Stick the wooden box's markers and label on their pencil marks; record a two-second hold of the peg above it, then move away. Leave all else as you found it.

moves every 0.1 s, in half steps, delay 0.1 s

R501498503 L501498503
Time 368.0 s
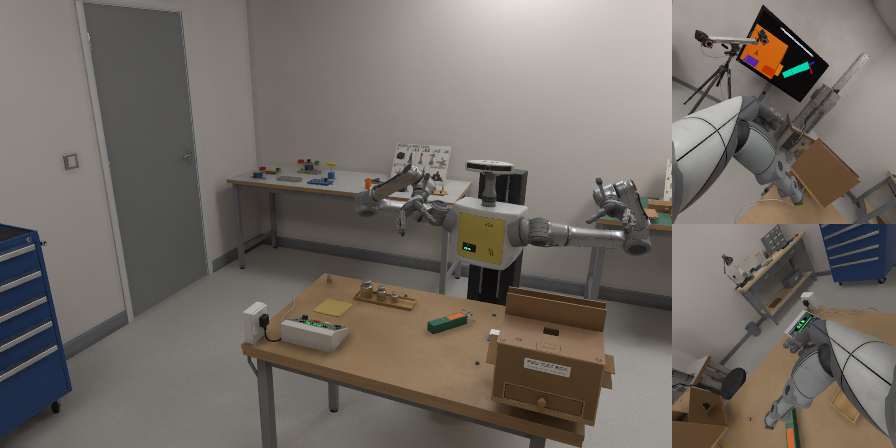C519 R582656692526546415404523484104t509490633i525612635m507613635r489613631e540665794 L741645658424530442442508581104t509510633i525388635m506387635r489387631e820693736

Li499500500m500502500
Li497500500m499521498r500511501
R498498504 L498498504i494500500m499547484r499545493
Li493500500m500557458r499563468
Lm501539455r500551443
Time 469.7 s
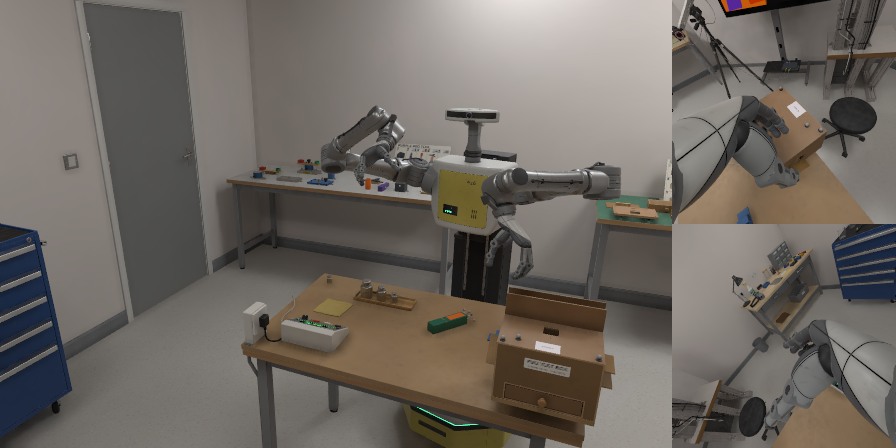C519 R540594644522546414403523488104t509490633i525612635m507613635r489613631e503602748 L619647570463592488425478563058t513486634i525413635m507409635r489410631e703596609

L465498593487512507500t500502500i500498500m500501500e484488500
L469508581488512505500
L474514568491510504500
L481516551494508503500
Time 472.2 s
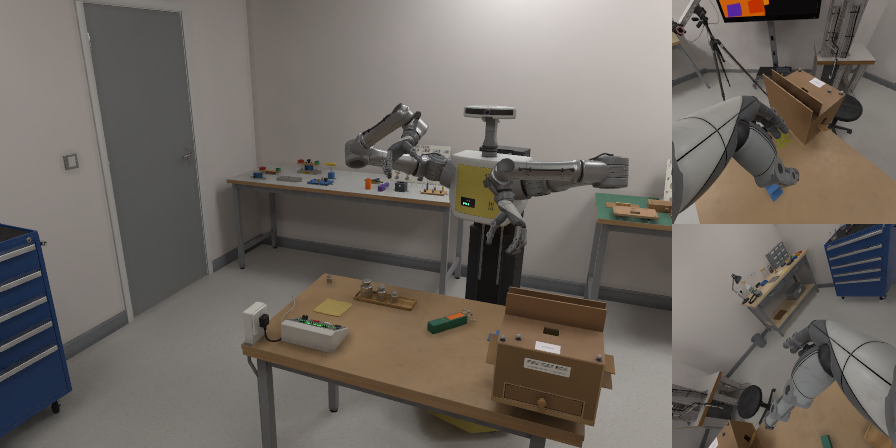C519 R566594670522546414403523488104t509490633i525612635m507613635r489613631e529602775 L636650621456587480434483573059t512487634i525411635m507411635r489410631e725595636

hold
hold
hold
hold
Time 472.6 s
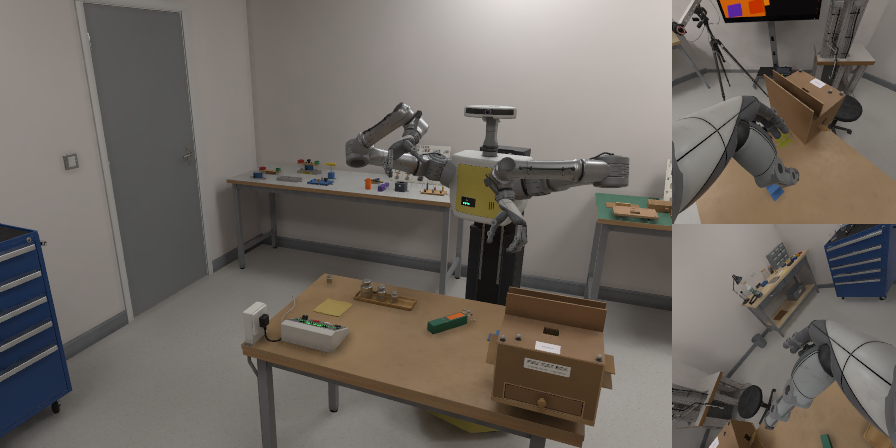C519 R566594671522546414403523488104t509490633i525612635m507613635r489613631e529602775 L636650622455587480434483573059t512487634i525411635m507411635r489410631e725595636

L478500527497502501500
L452504549495504502500
L435514564492506502500
L428526572491506504500
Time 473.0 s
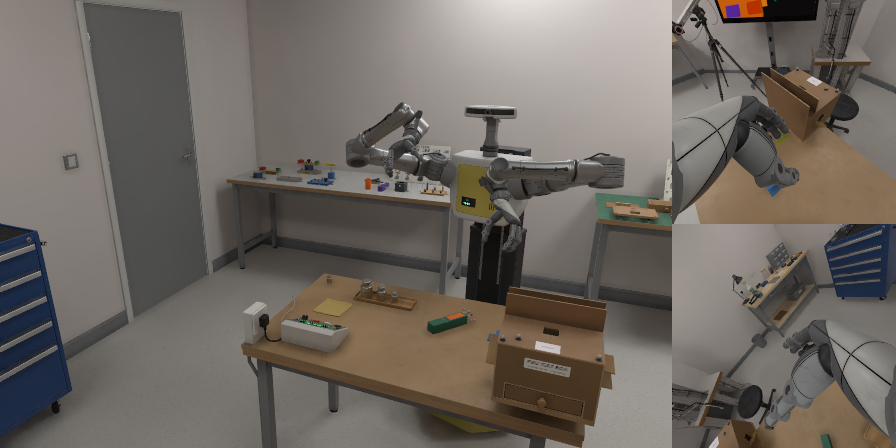C519 R567594671522546414403523488104t509490633i525612635m507613635r489613631e529602775 L631651627455587479435484575059t512487634i525411635m507411635r489410631e718595635

L432540577491506504500e395512497
L440548576494508503500e395500508
L449558572494508503500e397508512
L454566571491506504500e396514515
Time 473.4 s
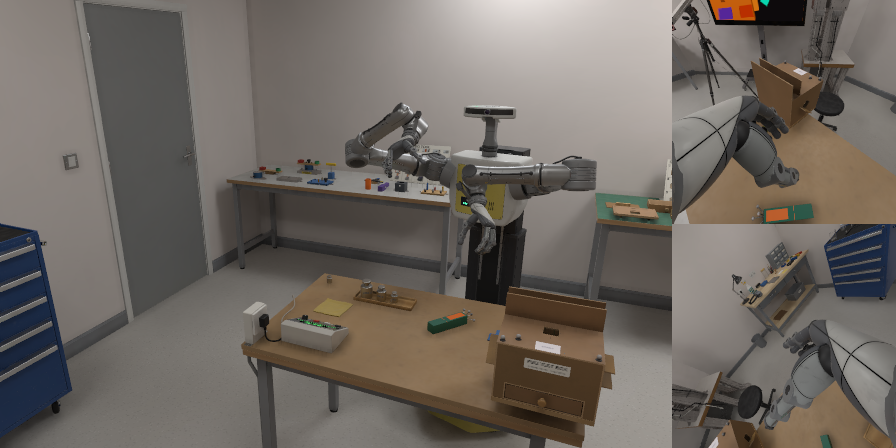C519 R566594671522546414403523488104t509490633i525612635m507613635r489613631e529602775 L616659642451584476440487579059t512487634i525411635m507411635r489410631e696596635

L463576567492506502500e397520521
L471582561492508502500e406534521
L478588556494508503500e409536528
L490594552494508503500e419544526
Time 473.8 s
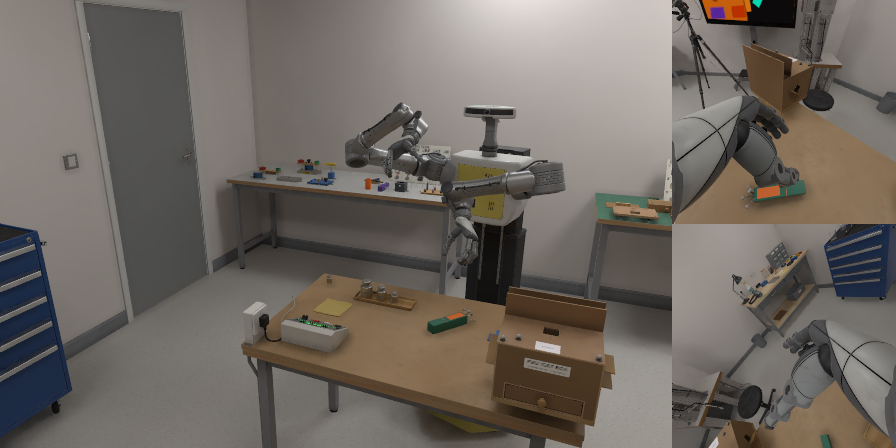C519 R566594671522546414403523488104t509490633i525612635m507613635r489613631e529602775 L607676657448581473444492582059t512487634i525411635m507411635r489410631e673601639

L503596540492506502500e433560522
L512600532492506502500e438556525
L526602519494508503500e453558522
L536596509494506503500e465556517
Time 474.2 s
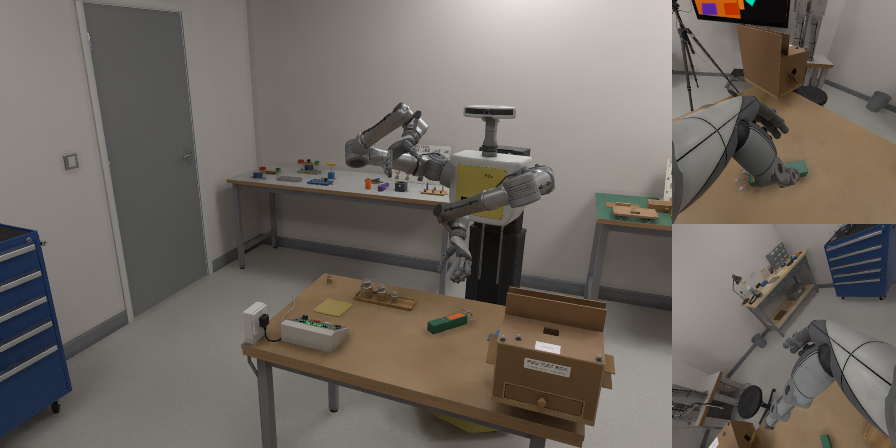C519 R566594671522546414403523488104t509490633i525612635m507613635r489613631e529602775 L606698666445578471449496586059t512487634i525411635m507411635r489410631e657612646

L545582497494506503500e477546513
L547566489494506503500e491540504
L541550488495504502500
L532532488
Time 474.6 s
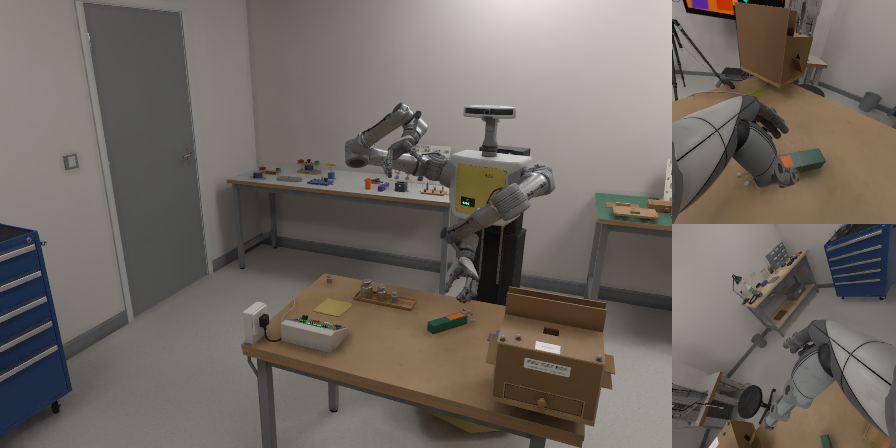C519 R566594671522546414403523488104t509490633i525612635m507613635r489613631e529602775 L614717665441575470454499589059t512487634i525411635m507411635r489410631e651623648

L520516493498500499500
hold
hold
L502498501
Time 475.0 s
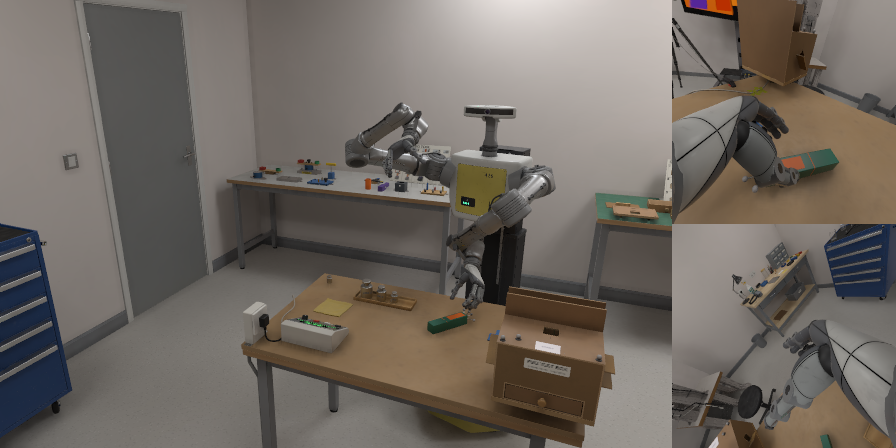C519 R566594671522546414403523488104t509490633i525612635m507613635r489613631e529602775 L618721664440574469454500589059t512487634i525411635m507411635r489410631e652627648

hold
hold
L503500499
L504500497
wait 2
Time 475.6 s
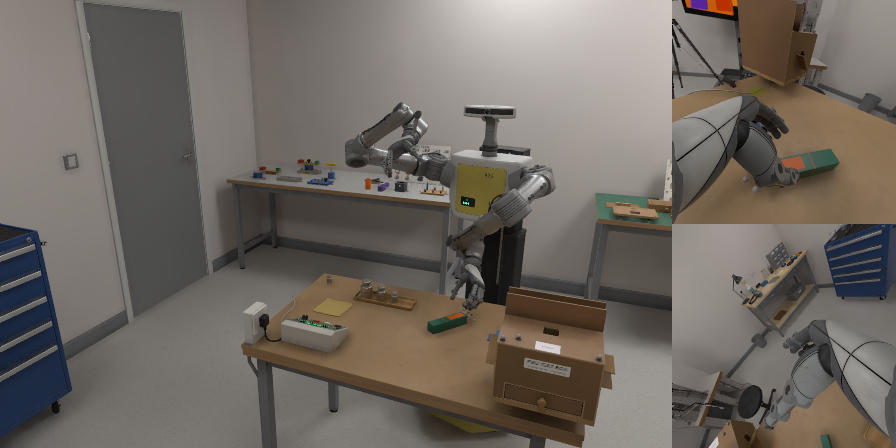C519 R566594671522546414403523488104t509490633i525612635m507613635r489613631e529602775 L618721663440574469454500589059t512487634i525411635m507411635r489410631e653627647

hold
L493522496
L483546493
L480552491
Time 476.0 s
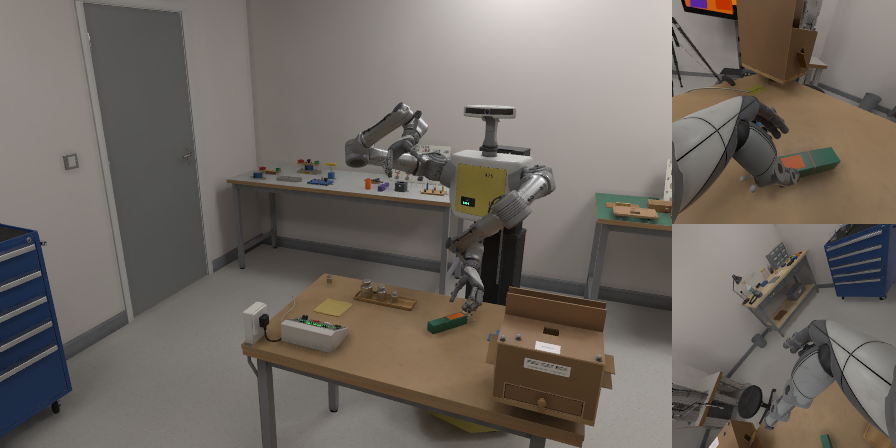C519 R566594671522546414403523488104t509490633i525612635m507613635r489613631e529602775 L617725662440574469454500589059t512487634i525411635m507411635r489410631e652628648

L482548492
L483538493
L487530495
L491520495
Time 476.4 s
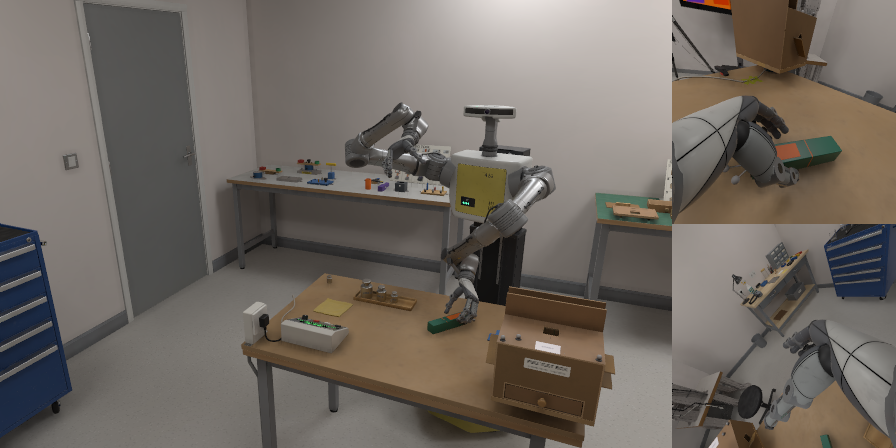C519 R566594671522546414403523488104t509490633i525612635m507613635r489613631e529602775 L612735661440574469454500589059t512487634i525411635m507411635r489410631e651636649

L494514494
L496508498
hold
hold
